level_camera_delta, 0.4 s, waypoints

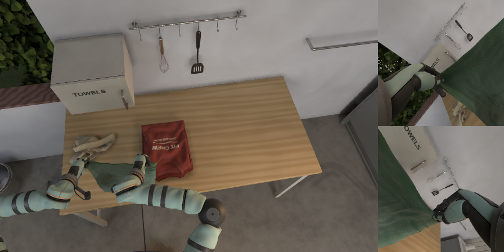R -165 997 354, 27 92 29, 3 -31 95, 0, tips 13 33 105, 19 43 106, 4 32 101. L -408 1008 339, 1 95 31, -3 31 -95, 0, tips 18 -58 97, 17 -66 105, 5 -27 99. Base. Camera 2335, 0 89 46, 100 0 0

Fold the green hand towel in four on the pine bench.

R500500499500500500501t505538477i495471483m500496496 L500499499500500500500t499483487i500519496m500500500 B514426371
